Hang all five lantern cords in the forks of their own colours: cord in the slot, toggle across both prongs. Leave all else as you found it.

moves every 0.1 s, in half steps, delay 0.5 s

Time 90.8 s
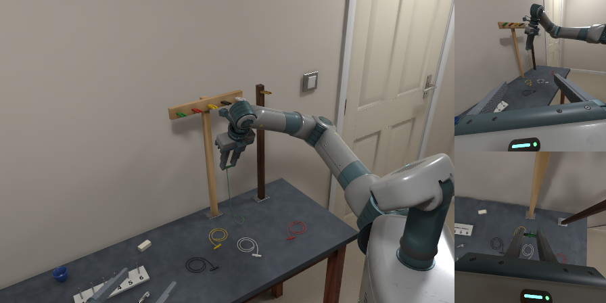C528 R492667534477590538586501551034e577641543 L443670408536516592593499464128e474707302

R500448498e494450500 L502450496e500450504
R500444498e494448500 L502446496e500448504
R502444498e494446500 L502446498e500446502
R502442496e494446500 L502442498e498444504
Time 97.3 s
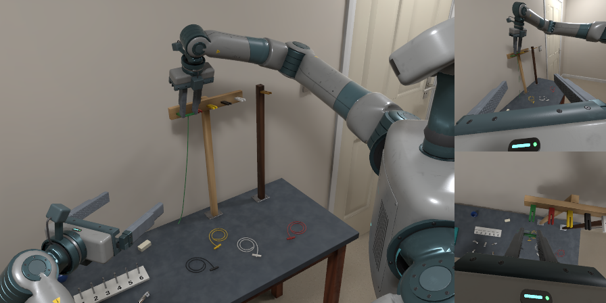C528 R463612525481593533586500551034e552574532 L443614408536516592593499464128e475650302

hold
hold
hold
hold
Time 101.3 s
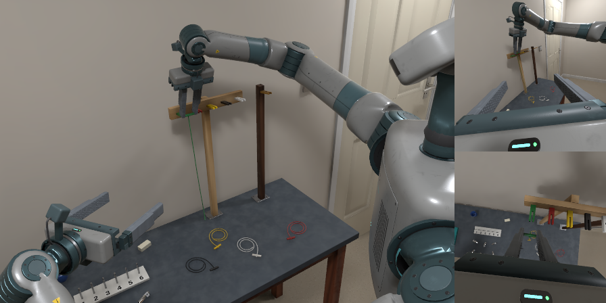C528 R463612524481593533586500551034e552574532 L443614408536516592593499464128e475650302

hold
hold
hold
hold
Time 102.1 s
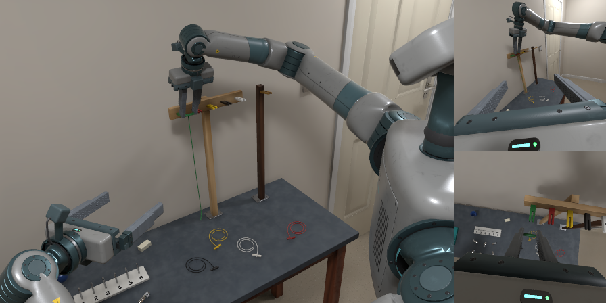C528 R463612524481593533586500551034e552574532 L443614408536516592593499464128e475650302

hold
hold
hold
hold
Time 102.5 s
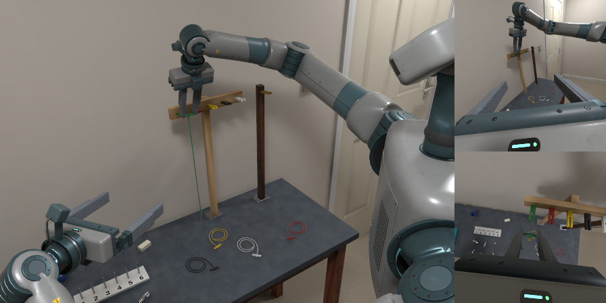C528 R463612524481593533586500551034e552574532 L443614408536516592593499464128e475650302

hold
hold
hold
hold
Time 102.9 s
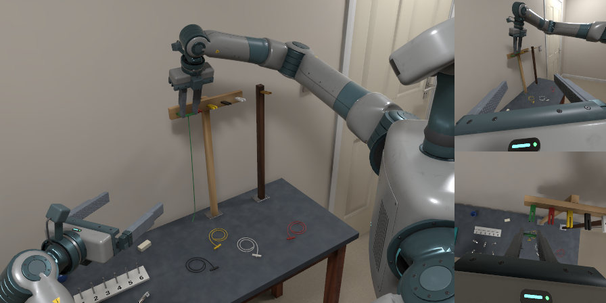C528 R463612524481593533586500551034e552574532 L443614408536516592593499464128e475650302

hold
hold
hold
hold
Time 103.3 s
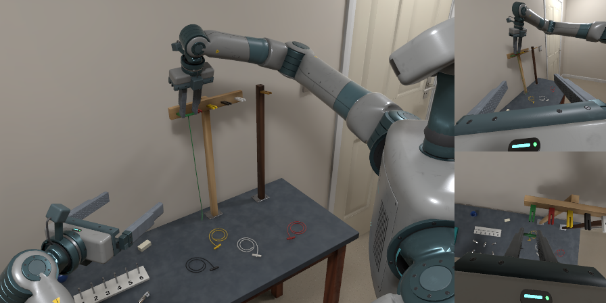C528 R463612524481593533586500551034e552574532 L443614408536516592593499464128e475650302

hold
hold
hold
hold
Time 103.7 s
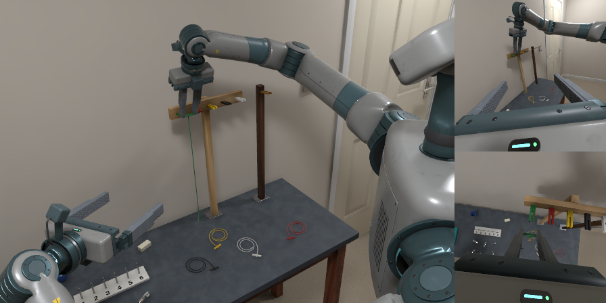C528 R463612524481593533586500551034e552574532 L443614408536516592593499464128e475650302

hold
hold
hold
hold
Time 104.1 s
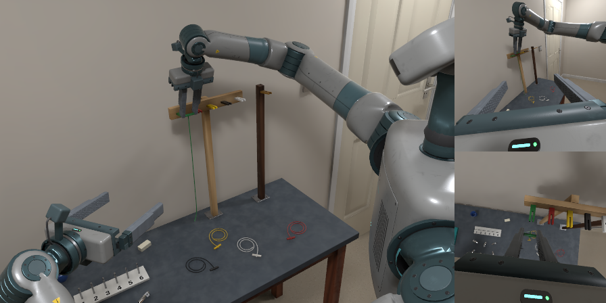C528 R463612524481593533586500551034e552574532 L443614408536516592593499464128e475650302

hold
hold
hold
hold
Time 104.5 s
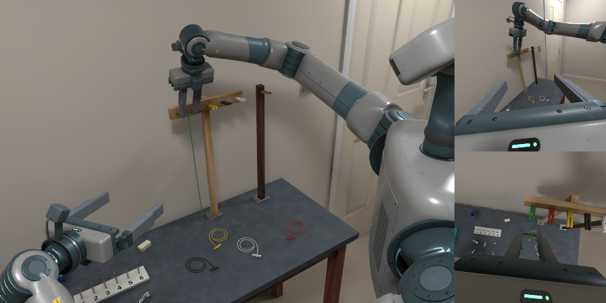C528 R463612524481593533586500551034e552574532 L443614408536516592593499464128e475650302

hold
hold
hold
hold
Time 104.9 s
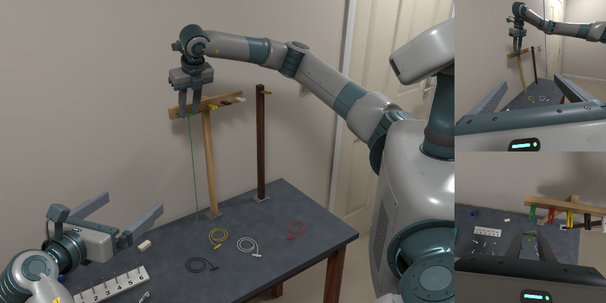C528 R463612524481593533586500551034e552574532 L443614408536516592593499464128e475650302

hold
R493498511
R486502525
R479504534
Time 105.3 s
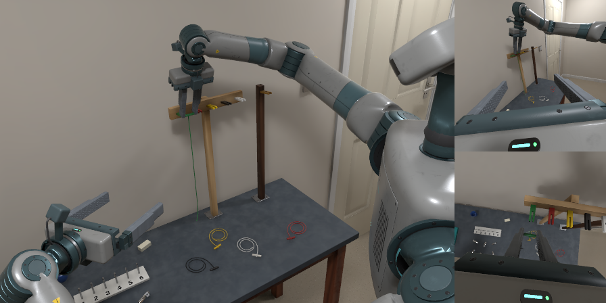C528 R463612524481593533586500551034e552574532 L443614408536516592593499464128e475650302

R479504536
R481502535
R483502533
R484502529
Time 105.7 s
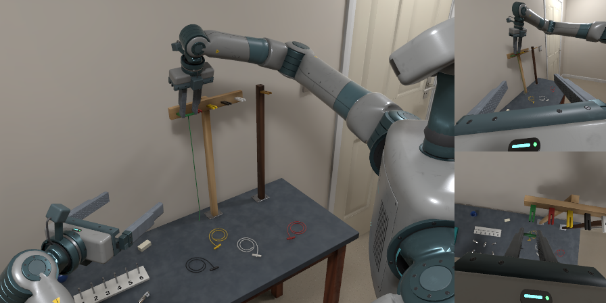C528 R462612525481593532586500551034e551574532 L443614408536516592593499464128e475650302

R484502529
R486506523
R490508519
R495506510
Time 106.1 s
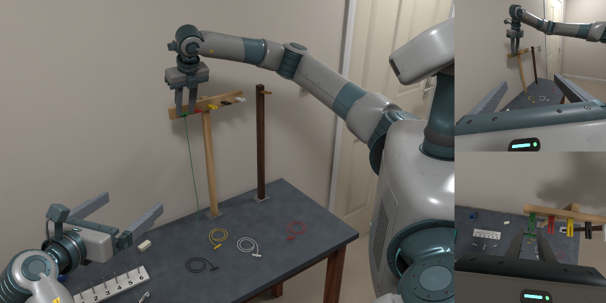C528 R458613532481593532586500551034e550575532 L443614408536516592593499464128e475650302

hold
hold
hold
hold
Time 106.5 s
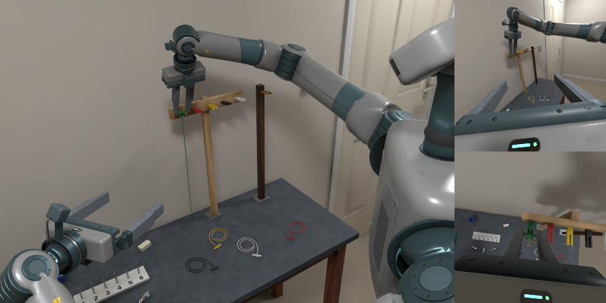C528 R455615537481593532586500551034e548576531 L443614408536516592593499464128e475650302

hold
hold
hold
hold
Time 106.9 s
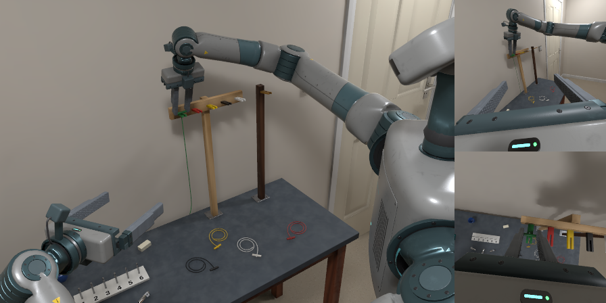C528 R454615538481593533586500551034e548576531 L443614408536516592593499464128e475650302

hold
hold
hold
hold
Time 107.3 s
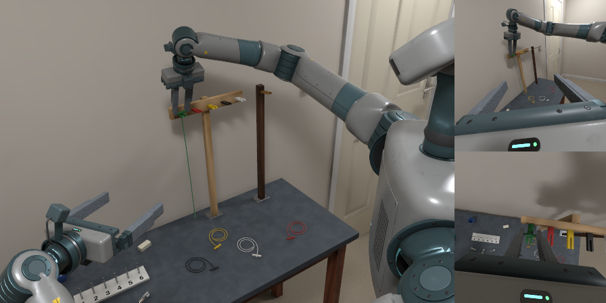C528 R454615538481593533586500551034e548576531 L443614408536516592593499464128e475650302

hold
hold
hold
hold
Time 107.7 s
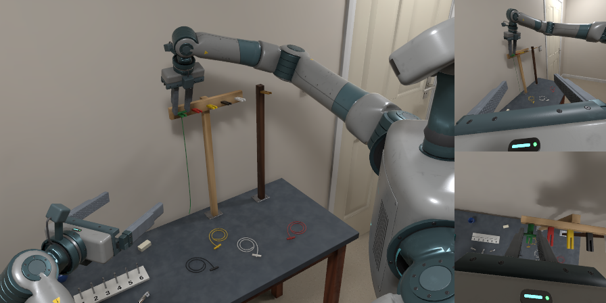C528 R454615538481593533586500551034e548576531 L443614408536516592593499464128e475650302

hold
hold
R502498498500500500516
hold
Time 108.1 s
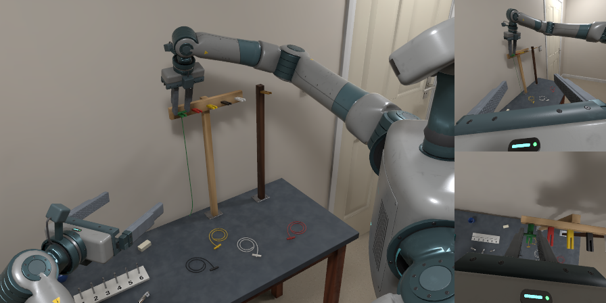C528 R454615538481593533586500551034e548576531 L443614408536516592593499464128e475650302

hold
hold
R504496494
R511486483
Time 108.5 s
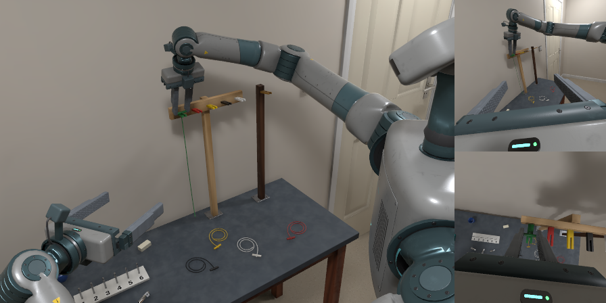C528 R454615538481593533586500551039e548576531 L443614408536516592593499464128e475650302

R521478466
R535478441
R546486424
R546494426
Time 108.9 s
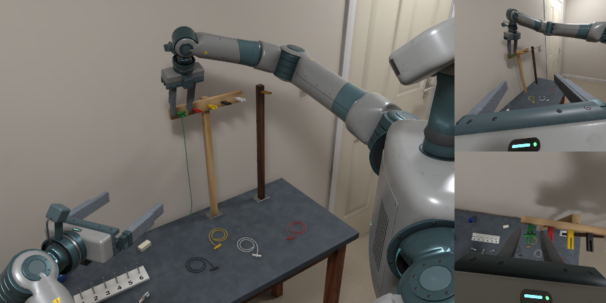C528 R454615538481593532586500551050e548576531 L443614408536516592593499464128e475650302

R539498439
R523500462
hold
hold
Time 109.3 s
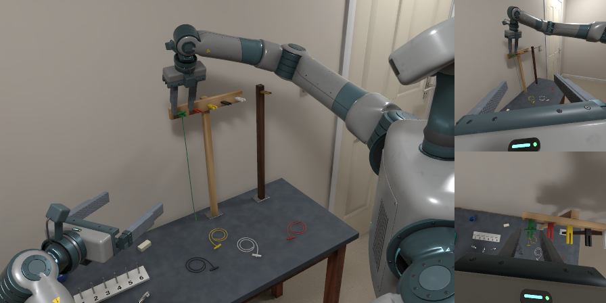C528 R458613532481593533586500551050e550575532 L443614408536516592593499464128e475650302

hold
hold
hold
hold
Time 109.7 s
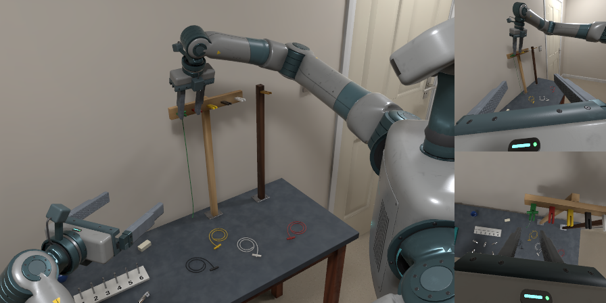C528 R464613523481592533586500551050e552575533 L443614408536516592593499464128e475650302

hold
hold
hold
hold
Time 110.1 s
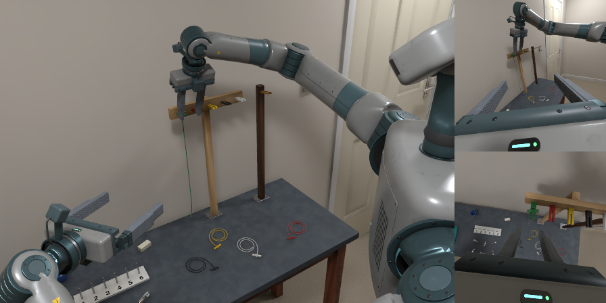C528 R464613523481593533586500551050e552575533 L443614408536516592593499464128e475650302

hold
hold
hold
hold
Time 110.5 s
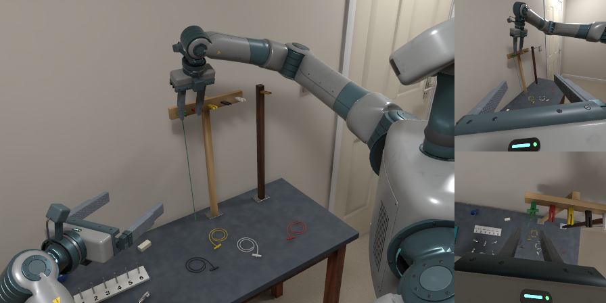C528 R464613523481593532586500551050e552575533 L443614408536516592593499464128e475650302

hold
hold
hold
hold
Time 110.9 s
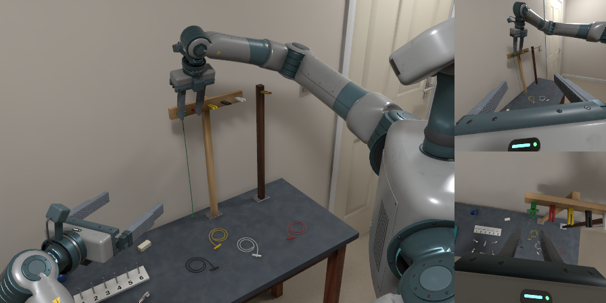C528 R464613523481593532586500551050e552575533 L443614408536516592593499464128e475650302

hold
hold
hold
R504520496500498500500
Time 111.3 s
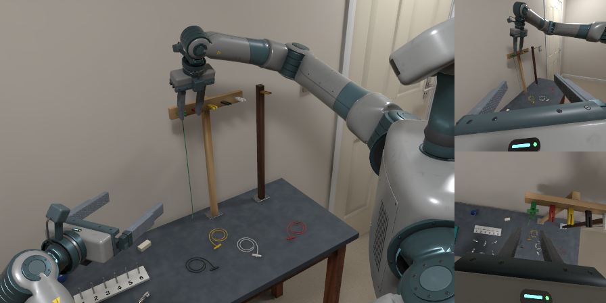C528 R464613523481593532586500551050e552575533 L443614408536516592593499464128e475650302

R509544493
R513580491500496500500e511534513
R517604489500496500500e519544518
R519624490500494500500e517554517
R521630488498494500500e519558518
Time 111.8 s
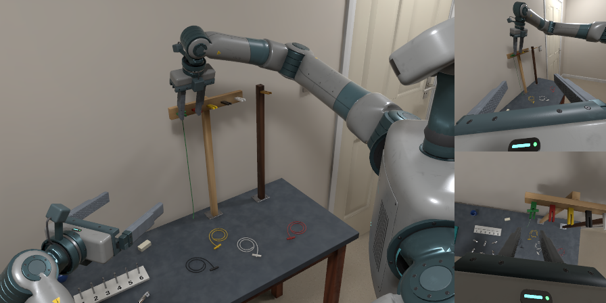C528 R464613523481593532586500551050e552575533 L443614408536516592593499464128e475650302

R521634488498494500500e517560515
R519634486498492500500e517558513
R519634486500492500500e509560509
R519634484500492500500e507558507
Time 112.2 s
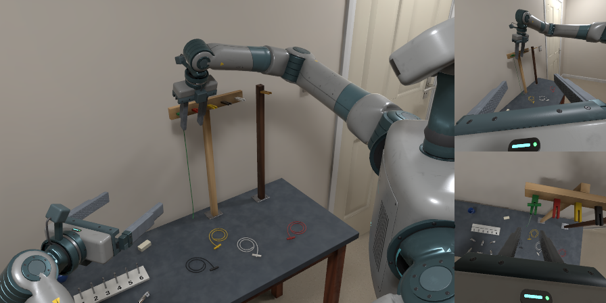C528 R465627521480593532585500553050e555582536 L443614408536516592593499464128e475650302

R521632486500494500500e506556504
R521634486498494500500e506554502
R521632486498494500500e502554500
R519632486500494500500e498554498
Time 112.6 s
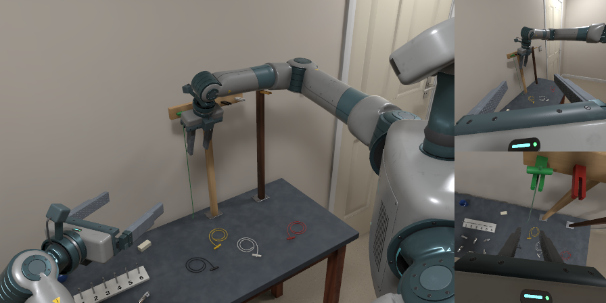C528 R468650520480593531583500556050e558592538 L443614408536516592593499464128e475650302

R519632486500492500500
R519634486500492502500
R521634486500492502500
R521634488500494502500e493560489
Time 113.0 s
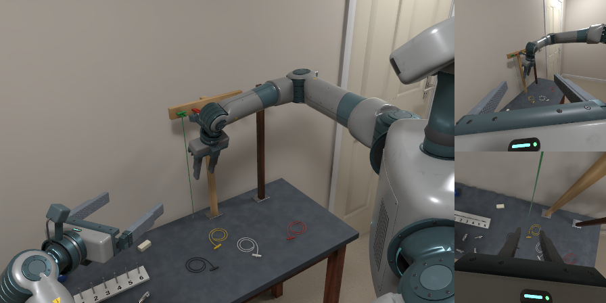C528 R471673518479593530581499559050e560601539 L443614408536516592593499464128e475650302

R519632488500494500500e485558485
R519632488498494500500e485560483
R519628486498494500500e486562481
R519620488500494500500e486562479
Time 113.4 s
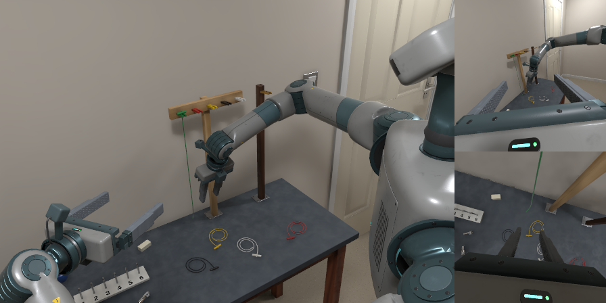C528 R474697516478593529578499562050e560612538 L443614408536516592593499464128e475650302

R515598489500494502500e488552481
R511572491
R508540495
R504516494500498500500
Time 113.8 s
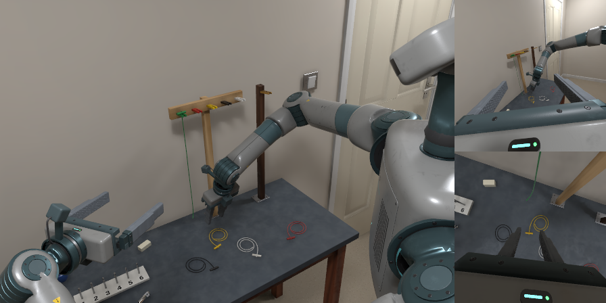C528 R477720514477593528576500565050e558622536 L443614408536516592593499464128e475650302

hold
hold
hold
R498512504
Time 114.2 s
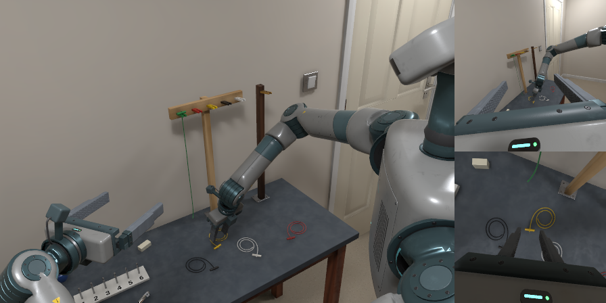C528 R480737512476593527574500567050e557629533 L443614408536516592593499464128e475650302

R493526507
R489542511
R487546513
R489546513
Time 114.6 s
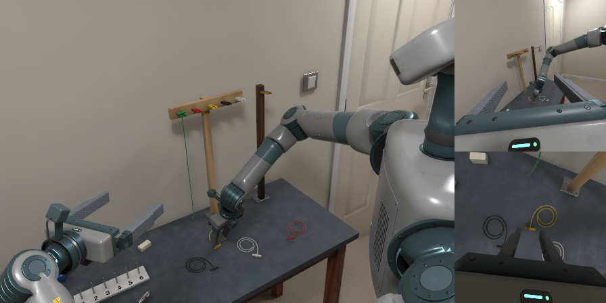C528 R480738512476593527574500568050e557629533 L443614408536516592593499464128e475650302

R491538509
R496524506
hold
hold
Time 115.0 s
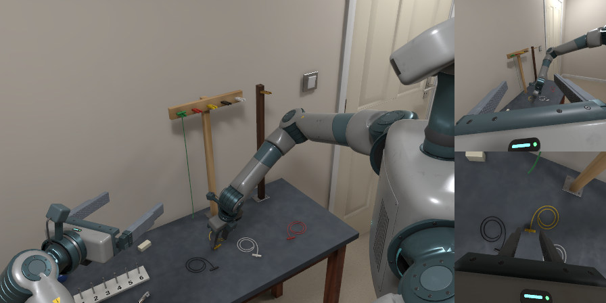C528 R478744514476593527574499568050e555633531 L443614408536516592593499464128e475650302

hold
hold
R500498500500500500460
R500498500500500500460
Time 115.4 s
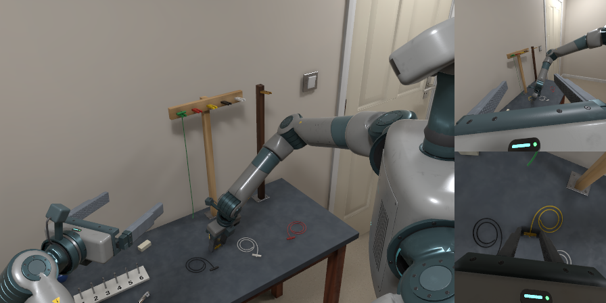C528 R477749515476593527574500568050e554636530 L443614408536516592593499464128e475650302

R500498500500500500460
R502498498500500502490
R502498498500500502490
R502498498502500500490
hold
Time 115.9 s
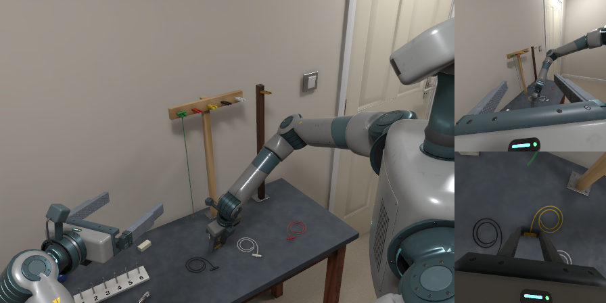C528 R477749515476593527574500568034e554636530 L443614408536516592593499464128e475650302

hold
R502498498500500500500
hold
hold
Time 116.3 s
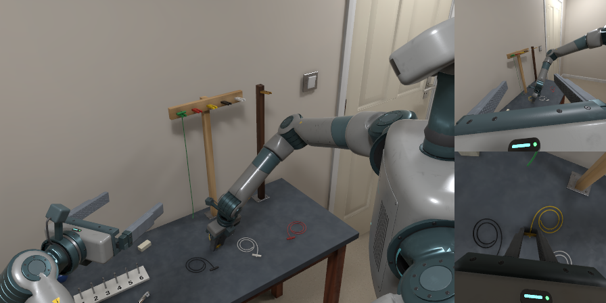C528 R477749515475593526574500568034e554636530 L443614408536516592593499464128e475650302

hold
R502476500500502500500e494484503
R502450500
R502414504500504500500
R507390507500504500500
R509370513500506500500e524432530
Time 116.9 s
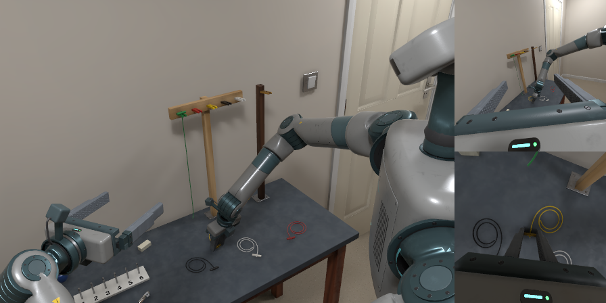C528 R477749515476593527574500568034e554636530 L443614408536516592593499464128e475650302

R511362517500506500500
R510360519500506500500
R512362519500506500500
R512362519500506498500e528436520
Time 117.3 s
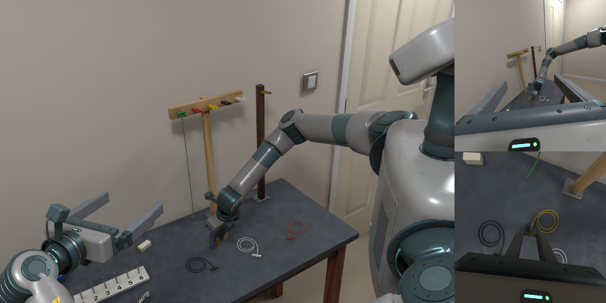C528 R477738516476593527575500566034e556629533 L443614408536516592593499464128e475650302

R512362519500506498500e529438518
R512360521500506498500e525442514
R514360521500506500500e527444512
R514360521500508500500
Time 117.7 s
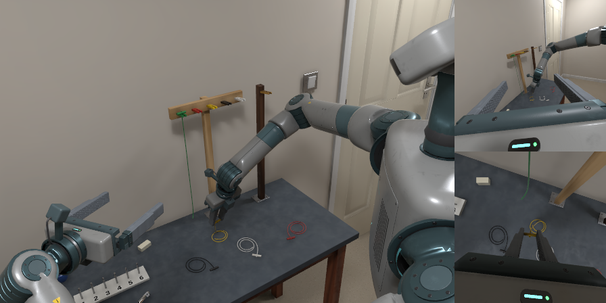C528 R478715519476593528577500564034e563617538 L443614408536516592593499464128e475650302

R514360523502508500500
R514362523
R514362523502506500500
R514362523500506500500
